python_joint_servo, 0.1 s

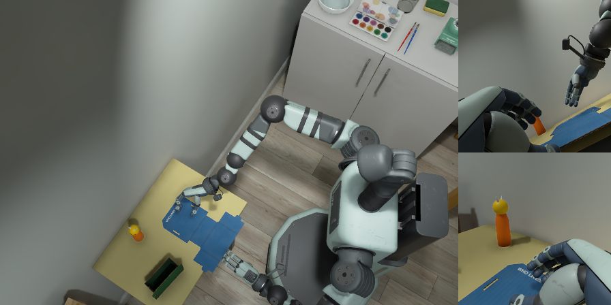R joints 99 18 42 89 -7 28 -2, 615 21 49, 19 74 -64, 98 -18 9, 35, tips 13 16 105, 17 63 105, 4 63 106, -11 64 102. L joints 51 59 54 119 -75 4 -121, 424 151 35, 67 -54 -51, -59 4 -81, 40, tips 13 -13 104, 18 -66 105, 4 -66 105, -10 -66 102. Torso joints 643. Base. Camera 409 465 1681, 5 -39 -92, -99 -16 1
right.servo_j([1.728, 0.310, 0.737, 1.555, -0.126, 0.487, -0.042])
right.gripper.move(0.035)
right.move_thumb(0.013, 0.016, 0.105)
right.move_index(0.017, 0.063, 0.105)
right.move_middle(0.004, 0.063, 0.106)
right.move_ring(-0.011, 0.064, 0.102)
left.servo_j([0.884, 1.027, 0.935, 2.085, -1.316, 0.070, -2.104])
left.gripper.move(0.040)
left.move_thumb(0.013, -0.013, 0.104)
left.move_index(0.018, -0.066, 0.105)
left.move_middle(0.004, -0.066, 0.105)
left.move_ring(-0.010, -0.066, 0.102)
torso.move(0.643)
base.move(0.000, 0.000, 0.000)

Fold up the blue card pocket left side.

right.servo_j([1.720, 0.310, 0.731, 1.548, -0.137, 0.485, -0.048])
right.move_thumb(0.013, 0.015, 0.105)
right.move_middle(0.003, 0.063, 0.105)
right.move_ring(-0.011, 0.063, 0.102)
left.servo_j([0.879, 1.014, 0.934, 2.058, -1.318, 0.060, -2.099])
left.move_middle(0.004, -0.065, 0.105)
